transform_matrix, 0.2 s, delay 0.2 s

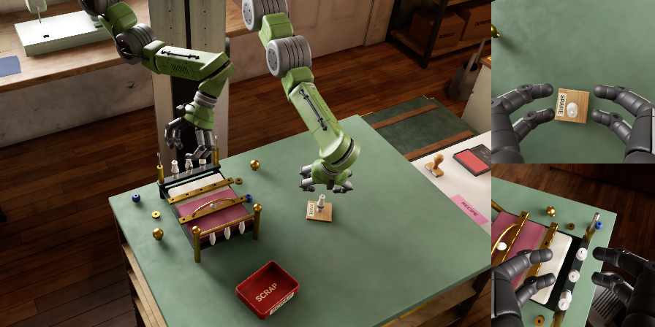R 427 1 149, 42 -39 -82, -68 -73 -1, 47, tips 18 -32 131, 18 31 131, -18 32 131, -18 -32 131. L 490 389 91, -43 4 -90, 8 100 0, 47, tips 18 32 131, 18 -32 131, -18 -31 131, -18 32 131. Base. Camera 1485 98 1117, -72 5 -69, 4 100 3
right matrix: 0.598 -0.680 0.425 0.427 -0.559 -0.733 -0.387 0.001 0.574 -0.006 -0.819 0.149; gripper: 0.047; thumb: 0.018 -0.032 0.131; index: 0.018 0.031 0.131; middle: -0.018 0.032 0.131; ring: -0.018 -0.032 0.131
left matrix: -0.897 0.084 -0.435 0.490 0.075 0.996 0.037 0.389 0.436 0.001 -0.900 0.091; gripper: 0.047; thumb: 0.018 0.032 0.131; index: 0.018 -0.032 0.131; middle: -0.018 -0.031 0.131; ring: -0.018 0.032 0.131
base: 0.000 0.000 0.000

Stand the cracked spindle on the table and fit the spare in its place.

right matrix: 0.599 -0.680 0.423 0.429 -0.559 -0.733 -0.387 0.002 0.574 -0.005 -0.819 0.148; thumb: 0.018 -0.031 0.131; index: 0.018 0.032 0.131; ring: -0.018 -0.032 0.130
left matrix: -0.897 0.085 -0.435 0.490 0.076 0.996 0.038 0.389 0.436 0.001 -0.900 0.090; middle: -0.018 -0.032 0.131
